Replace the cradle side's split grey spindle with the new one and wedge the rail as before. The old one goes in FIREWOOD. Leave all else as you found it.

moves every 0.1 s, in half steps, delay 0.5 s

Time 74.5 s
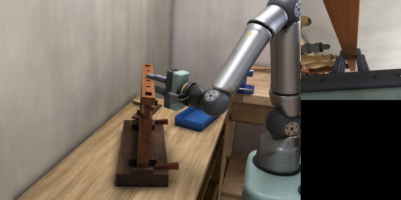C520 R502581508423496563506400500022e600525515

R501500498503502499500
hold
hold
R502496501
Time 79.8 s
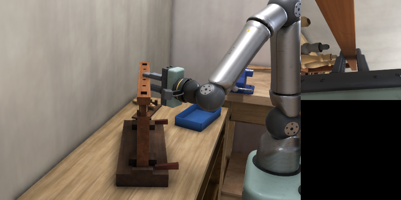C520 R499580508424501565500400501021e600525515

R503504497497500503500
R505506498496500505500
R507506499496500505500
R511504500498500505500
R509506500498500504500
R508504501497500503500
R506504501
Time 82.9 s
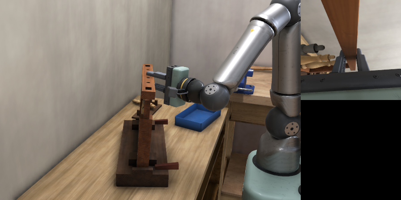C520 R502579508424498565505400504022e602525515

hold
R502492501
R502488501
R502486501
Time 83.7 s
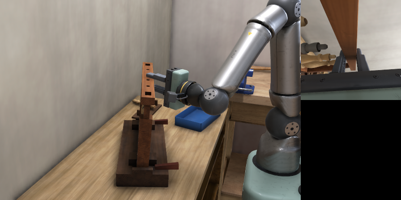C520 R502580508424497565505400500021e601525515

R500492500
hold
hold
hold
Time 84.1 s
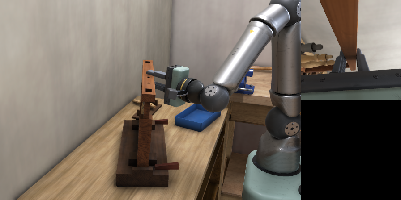C520 R502576508424494565505400498021e602525515

hold
R520496500
R541498501499500497500
R553522499499500478500
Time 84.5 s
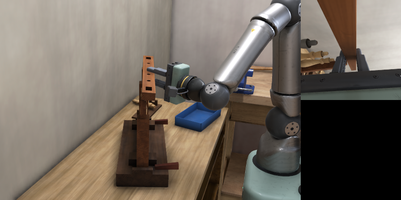C520 R502575508424494565505400498021e603525515

R552556501500500454500
R550578500501500439500
R548590501500502430500
R546594500500502426500
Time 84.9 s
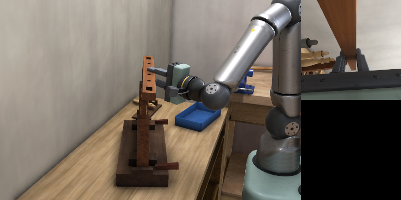C520 R505575508424495565505400498021e607524516

R544594500500502426500
R542594499499500428500
R541594501499500428500
R540592503502502426500
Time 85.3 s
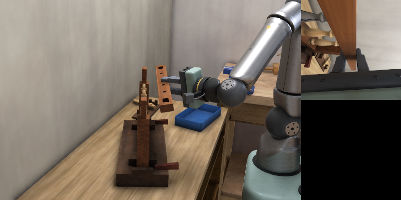C520 R516588508427522565469405498021e616524517

R534592502502502426500
R522584501499500432500
R511574500500500441500
R503558499501500459500
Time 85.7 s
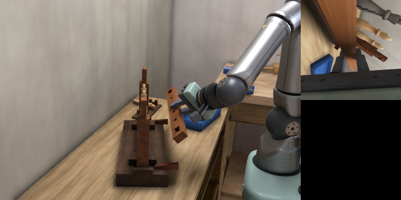C520 R526609508450557565423436498021e610524516

R498542499501500478500
R500530500500500491500
R500524500
R500512500
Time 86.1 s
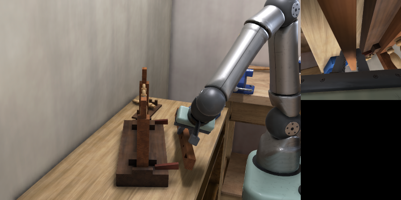C520 R532629508487574566401484498021e590528514

R500504500500500500518
hold
hold
hold
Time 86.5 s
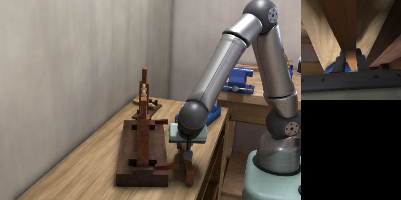C520 R532638508499575566400500499021e581531512

hold
hold
hold
hold
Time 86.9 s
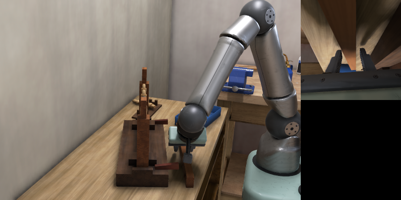C520 R532639508499575566400500499039e580531512

hold
R498502499
hold
R500500500
hold
R501498498
R499484487
R501468474
R499454467497500501500
R495442467491500500500
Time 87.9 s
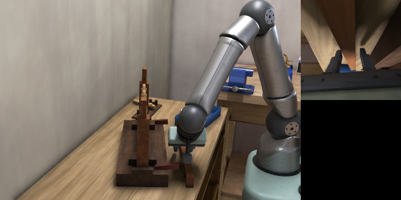C520 R532639508499575566400500498039e580532512

R487424479481500498500
R480410491472500499497
R473404497470500500500
R469404497470500500500
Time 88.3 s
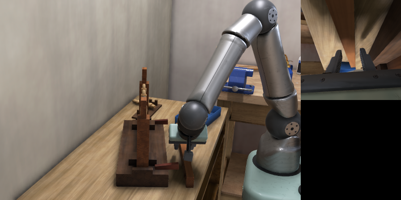C520 R532633503499576565400499499039e583530512

R464408497468500499500
R458410497468500499500
R450412495468500499500
R443418497467500501500
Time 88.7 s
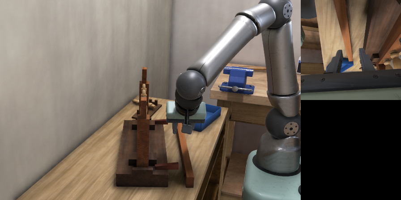C520 R528614500499586550400500498036e597526516

R429436497467500501500
R419458495470500500500
R425490496474502499500
R445512495480502500500
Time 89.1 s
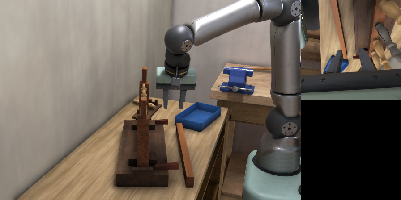C520 R519594499500596528400500498036e601525519

R470514498489500500500
R490506498
hold
hold
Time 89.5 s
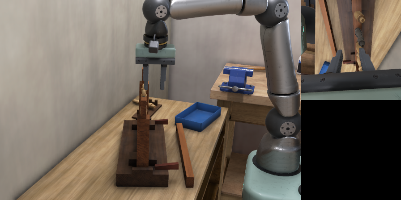C520 R503584498500600505400500499036e590528521

R500518500
R500534500
R499540502
R500536500
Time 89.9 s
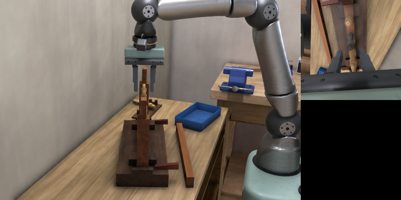C520 R499586498500600500400500499036e586529522

R500532500
R500528500
R498516499
R500506500
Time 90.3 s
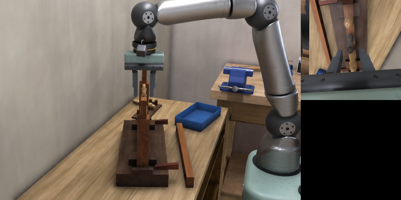C520 R499592498500600500400500499036e586529522

hold
hold
R500498500500500500464
hold
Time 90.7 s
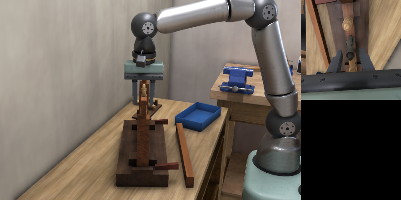C520 R499597498500600500400500499036e585529522

hold
hold
hold
hold
R500498500500520500500
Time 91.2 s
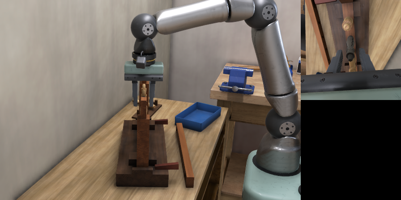C520 R499597498500600500400500499016e585529522

R500498500500542500500
R500496500500568500500
R500494500500590500500
R500494500500602500500
R500494500502604501500
R500494500502606501500
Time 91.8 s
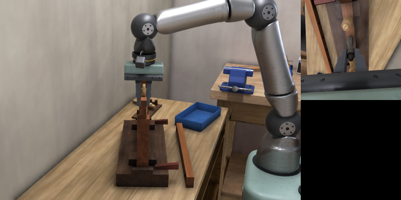C520 R499597498500600500400500509016e585529522

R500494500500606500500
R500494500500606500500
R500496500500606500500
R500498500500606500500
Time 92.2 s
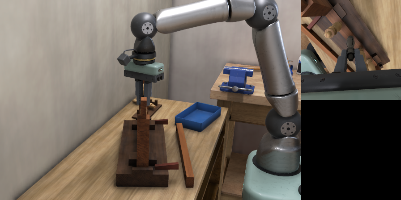C520 R499597498500600500428500570016e586529520

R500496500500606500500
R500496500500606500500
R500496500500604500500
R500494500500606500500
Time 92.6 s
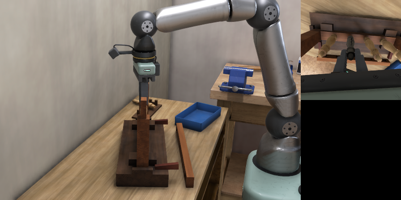C520 R499595498500600501501499600017e586529519

R501494498502604501500
R500494500502600501500
R500494500500592500500
R500494500499574502500
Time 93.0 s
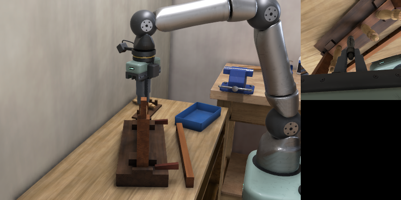C520 R499595498501600500572500569016e586529518

R500494500499552502500
R500496500500528500500
R500498500
hold
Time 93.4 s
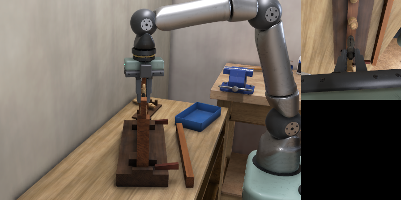C520 R499594498501600500600499499016e586529516

hold
R500498500500480500500
R500498500500458500500
R500500500500432500500
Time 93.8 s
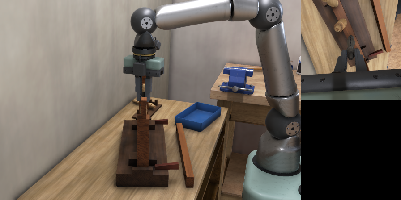C520 R499594498501600500594499467016e587529516

R500500500500410500500
R500500500500398500500
R500500500500394500500
R501500503500394500500
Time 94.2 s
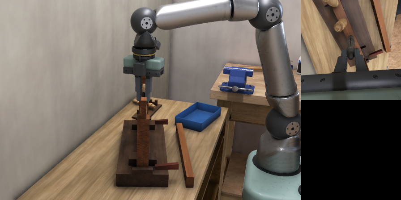C520 R499593498500600500597500477016e587529516

R500500500500394500500
R500500500500396500500
R500500500500396500500
R500500500500394500500
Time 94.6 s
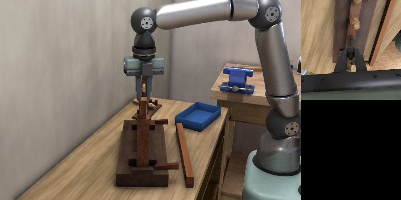C520 R499593498500600500590500544016e587529517

R500500500501394498500
R500500500501394498500
R499500502500394500500
R500500500500394500500
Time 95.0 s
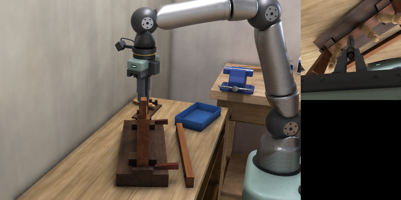C520 R499593498500600500531500595016e586529519

R500500500500396500500
R500500500500400500500
R500500500500408500500
R500500500500428500500
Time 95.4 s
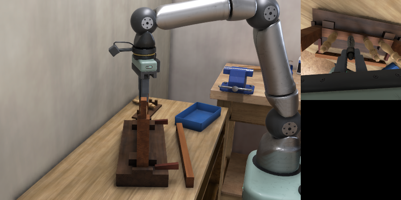C520 R499593498500600500453500588016e586529520

R500500500500448500500
R500500500500472500500
R500500500
hold
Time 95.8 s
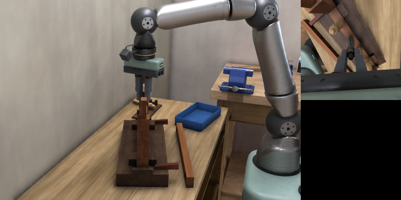C520 R499593498500600500405500531016e586529522

hold
R500500500500520500500
R500500500500542500500
R500500500500568500500
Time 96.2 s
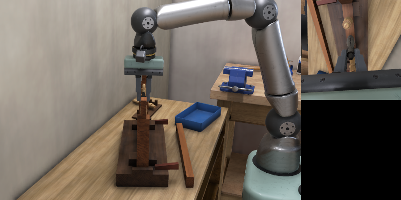C520 R499593498500600500400500499016e585529522

R500500500500590500500
R500500500500600500500
R500500500502604501500
R500500500502606501500
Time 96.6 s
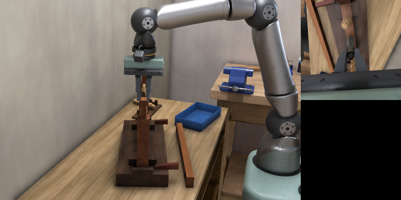C520 R499593498500600500401500514016e586529522

R500500500500606500500
R500500500500606500500
R500500500500606500500
R500500500500606500500
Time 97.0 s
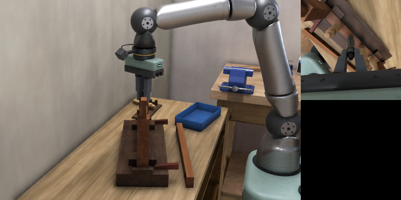C520 R499593498500600501436500577016e586529520

R500500500499606502500
R500500500502606501500
R500500500500606500500
R500500500500606500500
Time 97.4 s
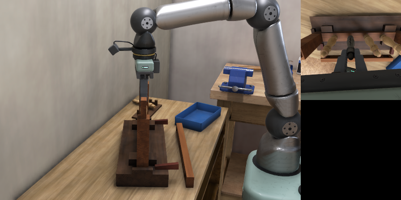C520 R499593498501600500511499599016e586529519

R500500500500604500500
R500500500500600500500
R500500500500592500500
R500500500502572501500
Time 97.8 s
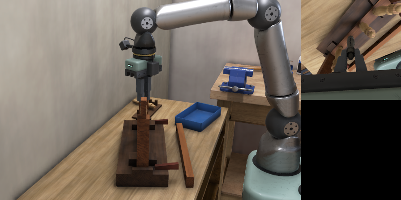C520 R499593498501600500579499561016e586529518

R498500499502552501500
R500500500499528502500
hold
R500500500500502500500
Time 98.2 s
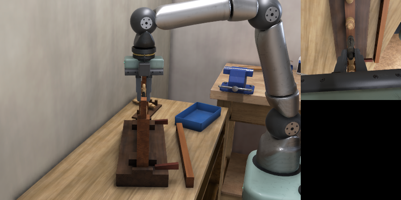C520 R499593498501600500600499491016e587529516

hold
hold
R500500500500480500500
R500500500500456500500
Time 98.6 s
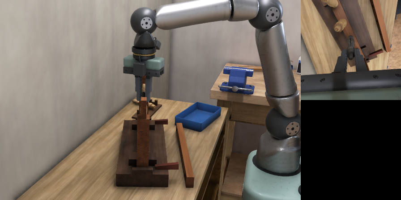C520 R499593498500600499594500467016e587529516

R500500500500430500500
R500500500500410500500
R500500500500400500500
R500500500500396500500
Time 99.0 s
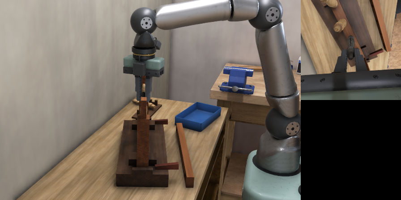C520 R499593498501600500596499472016e587529516

R500500500500394500500
R500500500500394500500
R500498500500394500500
R500498500500394500500
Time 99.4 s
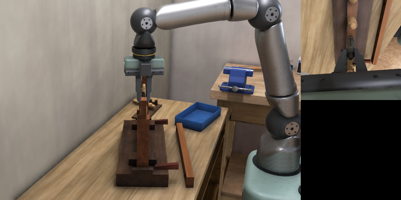C520 R499593498501600500594499534016e586529517

R499500502500394500500
R499500502500394500500
R500500500500394500500
R500500500500394500500
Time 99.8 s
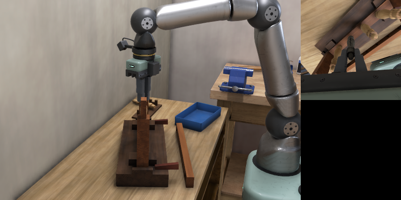C520 R499593498500600500541500591016e586529518

R500500500500396500500
R500500500500396500500
R500500500500400500500
R500500500500408500500
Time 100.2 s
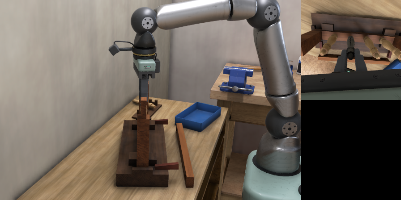C520 R499593498500600500462500593016e586529520

R500500500500426500500
R500500500500448500500
R500500500500472500500
hold
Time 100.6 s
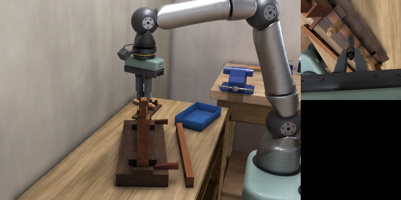C520 R499593498500600500408500539016e586529521

hold
R500500500500520500500
R500500500502544501500
R500500500502570501500
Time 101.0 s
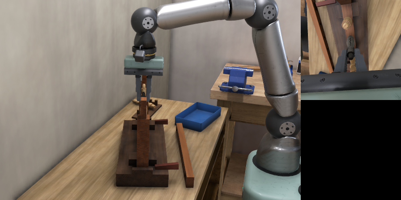C520 R499593498500600500400500499016e586529522

R500500500500590500500
R500500500500600500500
R500500500500604500500
R500500500500606500500
